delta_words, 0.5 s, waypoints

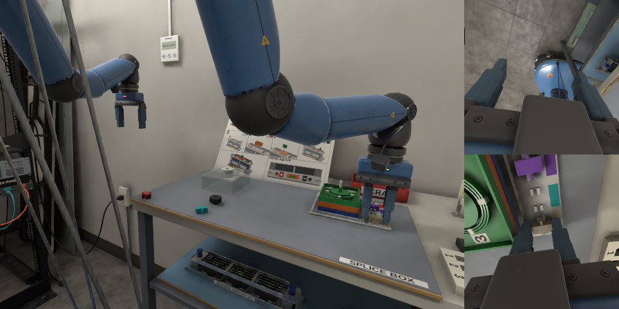R 325 225 497, 0 100 0, 89 0 -45, 30. L -391 84 941, 0 100 0, 94 0 -33, 94. Base. Camera 261, 1 20 98, 100 -3 0

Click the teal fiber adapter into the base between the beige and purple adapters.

R left 18 up 40 away 1 ccw 2 L right 0
